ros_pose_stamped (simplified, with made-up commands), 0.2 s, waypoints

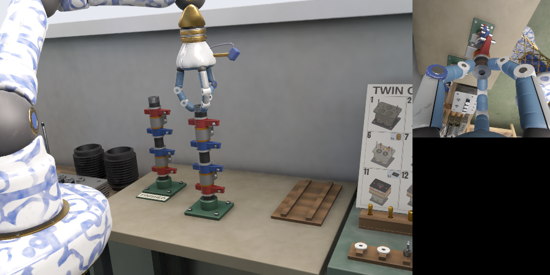R 508 -3 1056, 0 -1 -100, -100 -8 0, 23, tips 0 -19 146, 18 8 146, -15 11 146. Base. Camera -173 -727 1268, 66 69 -28, 70 -71 -9
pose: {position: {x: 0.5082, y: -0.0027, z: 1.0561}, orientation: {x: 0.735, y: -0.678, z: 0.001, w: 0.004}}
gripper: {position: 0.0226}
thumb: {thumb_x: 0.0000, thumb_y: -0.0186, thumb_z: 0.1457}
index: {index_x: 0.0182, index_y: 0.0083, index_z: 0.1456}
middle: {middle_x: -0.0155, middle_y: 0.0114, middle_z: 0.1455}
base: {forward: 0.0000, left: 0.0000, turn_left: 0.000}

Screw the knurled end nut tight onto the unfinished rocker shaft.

pose: {position: {x: 0.5078, y: -0.0049, z: 1.0579}, orientation: {x: 0.705, y: -0.709, z: 0.001, w: 0.004}}
gripper: {position: 0.0078}
thumb: {thumb_x: 0.0000, thumb_y: 0.0057, thumb_z: 0.1319}
index: {index_x: -0.0130, index_y: -0.0045, index_z: 0.1246}
middle: {middle_x: 0.0113, middle_y: -0.0090, middle_z: 0.1245}
base: {forward: 0.0000, left: 0.0001, turn_left: 0.000}
